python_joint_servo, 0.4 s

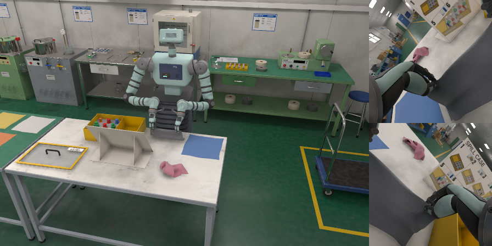R joints 21 27 -52 116 32 -107 99, 374 -88 98, 0 0 -100, 100 -6 0, 0, tips 14 39 102, 19 48 105, 3 46 104. L joints 9 19 -36 116 27 -97 69, 384 111 97, 0 0 -100, -100 6 0, 0, tips 14 -39 101, 19 -47 105, 2 -46 104. Torso joints 370. Base. Camera 2186 444 1232, -85 -13 -50, -16 99 1
right.servo_j([0.366, 0.467, -0.916, 2.019, 0.563, -1.859, 1.733])
right.gripper.move(0.000)
right.move_thumb(0.014, 0.039, 0.102)
right.move_index(0.019, 0.048, 0.105)
right.move_middle(0.003, 0.046, 0.104)
left.servo_j([0.162, 0.335, -0.630, 2.019, 0.464, -1.695, 1.212])
left.gripper.move(0.000)
left.move_thumb(0.014, -0.039, 0.101)
left.move_index(0.019, -0.047, 0.105)
left.move_middle(0.002, -0.046, 0.104)
torso.move(0.370)
base.move(0.000, 0.000, 0.000)

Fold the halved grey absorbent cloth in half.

right.servo_j([0.418, 0.476, -0.951, 1.873, 0.518, -1.694, 1.699])
right.move_thumb(0.017, 0.063, 0.088)
right.move_index(0.016, 0.027, 0.095)
right.move_middle(0.004, 0.036, 0.099)
left.servo_j([0.220, 0.341, -0.654, 1.863, 0.424, -1.551, 1.192])
left.move_thumb(0.017, -0.061, 0.089)
left.move_index(0.017, -0.028, 0.095)
left.move_middle(0.004, -0.039, 0.100)
